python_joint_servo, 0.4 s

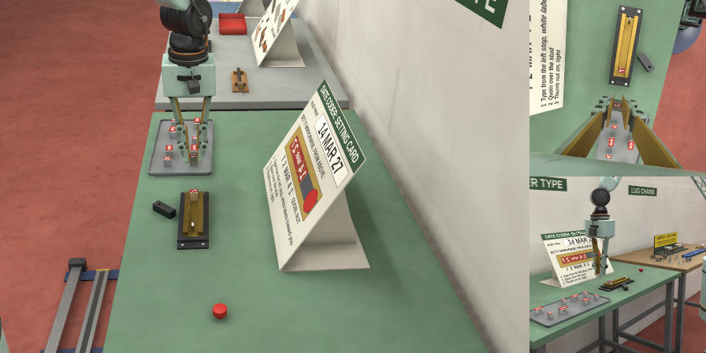R joints 40 34 114 1 31 -42, 560 -448 108, 2 0 -100, -2 100 0, 19. Torso joints 158. Camera -664 -506 758, 86 -8 -51, -8 -100 2
arm.servo_j([0.705, 0.593, 1.986, 0.017, 0.548, -0.739])
arm.gripper.move(0.019)
torso.move(0.158)

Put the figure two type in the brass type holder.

arm.servo_j([0.793, 0.552, 2.126, 0.007, 0.462, -0.804])
arm.gripper.move(0.013)
